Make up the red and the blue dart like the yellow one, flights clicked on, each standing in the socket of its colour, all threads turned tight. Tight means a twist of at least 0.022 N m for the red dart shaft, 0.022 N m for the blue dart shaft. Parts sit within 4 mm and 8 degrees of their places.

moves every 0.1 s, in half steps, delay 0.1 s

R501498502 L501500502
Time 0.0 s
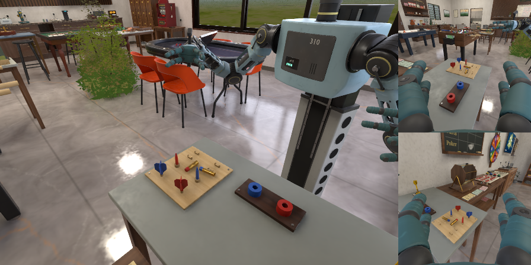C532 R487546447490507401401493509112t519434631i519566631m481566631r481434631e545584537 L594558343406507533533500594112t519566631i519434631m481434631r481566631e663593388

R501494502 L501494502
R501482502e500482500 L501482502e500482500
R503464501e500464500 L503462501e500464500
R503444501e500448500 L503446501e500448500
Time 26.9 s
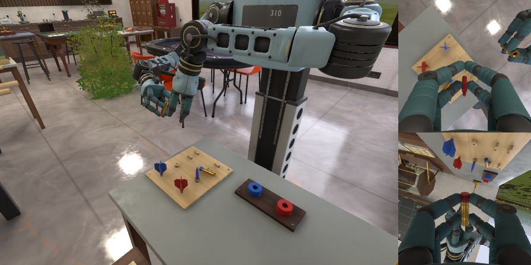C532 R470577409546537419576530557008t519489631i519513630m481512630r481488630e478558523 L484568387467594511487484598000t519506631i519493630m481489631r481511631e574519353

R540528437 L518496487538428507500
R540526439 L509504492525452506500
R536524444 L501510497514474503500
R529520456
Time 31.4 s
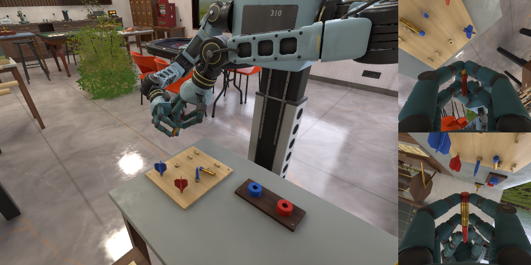C532 R480585392546537419577529557008t519489631i519513630m481512630r481489630e480565509 L487573384457589516410458489000t519506631i519493630m481489631r481511631e582512349

hold
L503500501498502501500
R503498501
hold
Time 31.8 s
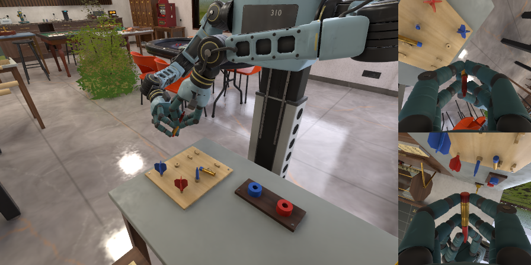C532 R480585392546537419577529557008t519489631i519513630m481512630r481489630e480564509 L487572384457589516411456506000t519506631i519493630m481489631r481511631e582511349

hold
Lt500499499i500502499m500505498r500495498
L503500501503496501500t500503500i500498500m500502499r500499499
L506502501514472496500t500508501i500493501m500497500r500503500
L511504502530442491500t500508501i500492501m500496500r500504500
L517506504543410485500m500496500r500504500
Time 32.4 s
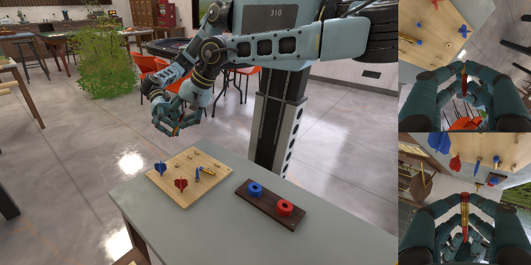C532 R480585391546537419577529557008t519489631i519513630m481512630r481489630e480564509 L487572384456589516410456501002t519510631i519491631m481488631r481512631e582512349

L519506507552390481500e508506495
L519506512558380480500m500499500r500501500e508502497
L517504515562376478500e508504497
L516502518562376478500e502504499
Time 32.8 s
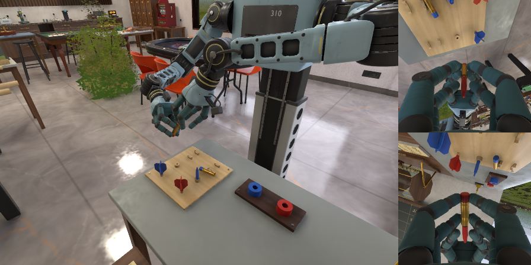C532 R480585391546536419577529557008t519489631i519513630m481512630r481489630e480565509 L490574385456589515429476433014t519515632i519485632m481484631r481516631e584513348

L513500520562374478500
L509498522562374478500
L503496524563374479500
L501494523563376479500
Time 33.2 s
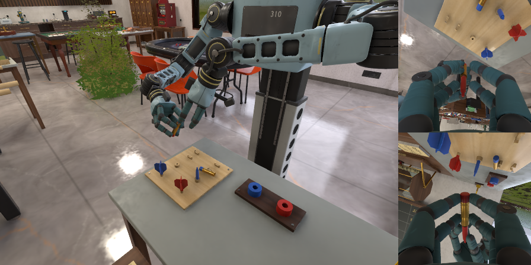C532 R480585391546537419577529557008t519489631i519513630m481512630r481489630e479565509 L492574388457589515493513401014t519515632i519485632m481484631r481516631e584514348

L495492522561376480500e489512505
Re504502495 L493492519560376479500e483508506
L489490516562374478500e481506507
L487490513563374479500e479508508
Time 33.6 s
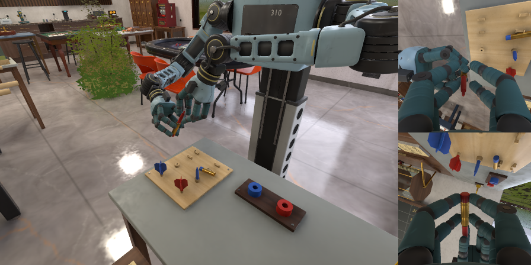C532 R480585392546537419577529557008t519489631i519513630m481512630r481489630e480565509 L490573392457589515561541432014t519515632i519485632m481484631r481516631e583516349

L484488508563374479500
Rt500514494i500475486m500476487r500522488 L482488505561374480500
L481490500561374480500
L482490495560374479500
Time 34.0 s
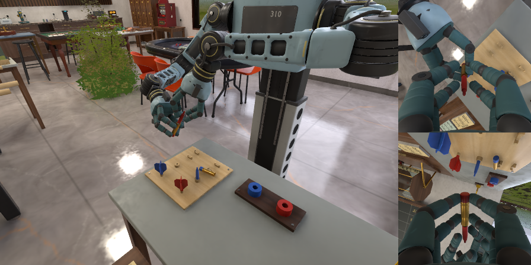C532 R480585392546537419577529557008t519489631i519512630m481512630r481489630e480566509 L487571393457589515590542508014t519515632i519485632m481484631r481516631e580517350

L485492491561376480500e492514505
L487494487563376479500e493510504
L489494483561374480500
L493498481561374480500
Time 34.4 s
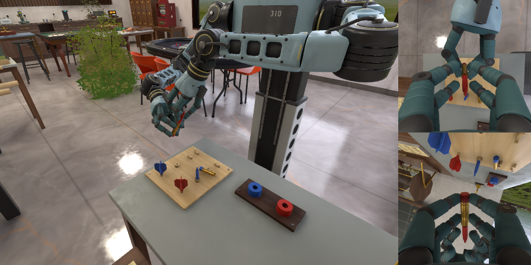C532 R480585392546536419577529557008t519489631i519512630m481512630r481489630e480565509 L484570391457589516561516578014t519515632i519485632m481484631r481516631e578520351

L496500479560374479500
L501502478560374479500e503514501
L503504479560378479500e511516498
L507504481555388482500e512514497
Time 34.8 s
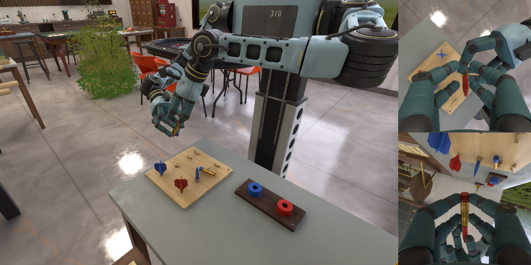C532 R480585392546537419577529557008t519489631i519512630m481512630r481489630e480565509 L483570388457589516492479598014t519515632i519485632m481484631r481516631e578523352

L509504485547404484500e511514498
L508502490531436490500
L505502497516466495500
L503500501
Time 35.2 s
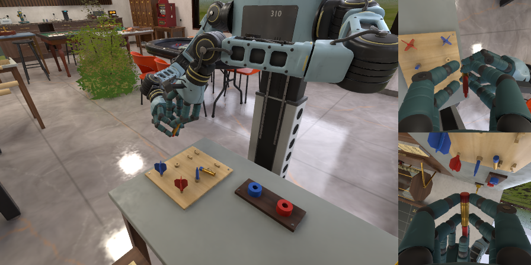C532 R480585391546537419577529557008t519489631i519512630m481512630r481489630e480565509 L484571385457589516444460573014t519515632i519485632m481484631r481516631e580525351

hold
hold
hold
Lt500494500i500506500m500505500r500495500
hold
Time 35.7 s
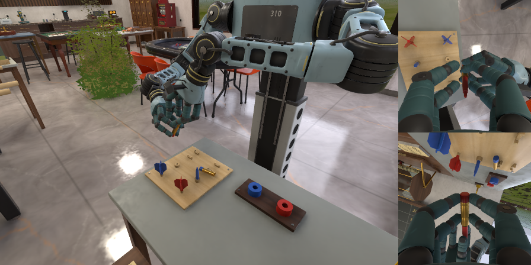C532 R480585392546537419577529557008t519489631i519512630m481512630r481489630e480565509 L484571385457589516442459571014t519515632i519485632m481484631r481516631e580525351

Lt500494500i500506500m500505500r500495500
Lt500494500i500506500m500505500r500499500
Lt500496499i500504499m500501499r500499499
Lt500497498i500505497m500506497r500493497
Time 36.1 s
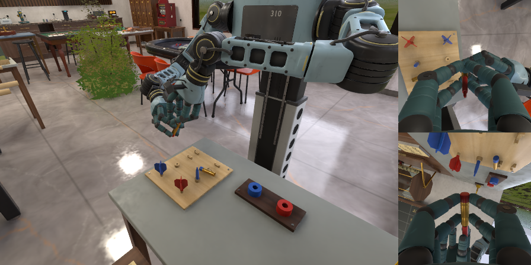C532 R480585391546537419577529557008t519489631i519512630m481512630r481489630e480565509 L484571385457589516442459571001t519508632i519491632m481489632r481513632e580525351

Lt500495496i500509495m500510495r500488495
Lt500496497i500507496m500509496r500490496
L502498503492516503500t500499499i500503498m500504498r500494498
L498496508479544508500t500499500i500502499
L497494514464574514500
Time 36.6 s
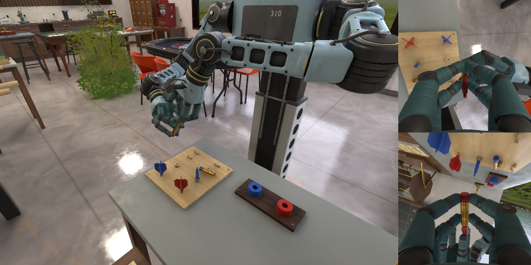C532 R480585391546537419577529557008t519489631i519512630m481512630r481489630e480565509 L484571386457589516446461574000t519507630i519494630m481489631r481512631e580525351

L496494517451600517500
L498494520444616519500e489482502
L502494522440622521500e491480501
L507496522438624522500e493478500
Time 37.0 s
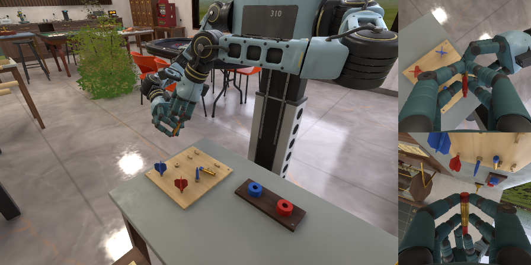C532 R480585391546537419577530557008t519488631i519512630m481512630r481489630e480565509 L483570388457589516491478597000t519507630i519493630m481489631r481512631e578523352

L511498521438626522500
L515502519437626521500
L518502517439626520500
L520506513439626520500e507488496
